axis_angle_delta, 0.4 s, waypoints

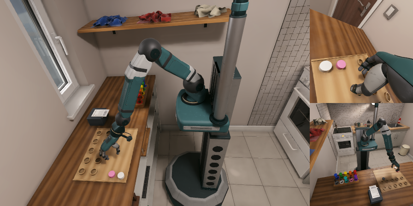R 498 314 90, 0 0 -100, 83 56 0, 44, tips 15 18 125, 21 76 125, 4 76 126. Base. Camera 118 817 870, 16 -76 -62, -99 -13 -10

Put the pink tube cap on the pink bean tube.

position: 0.3 7.1 -3.1; rotation: 0.00 0.01 1.00 5.5; gripper: 4.4; thumb: 0.0 0.0 0.0; index: 0.0 0.1 0.0; middle: 0.0 0.0 0.0
base: 0.0 0.0 0.0
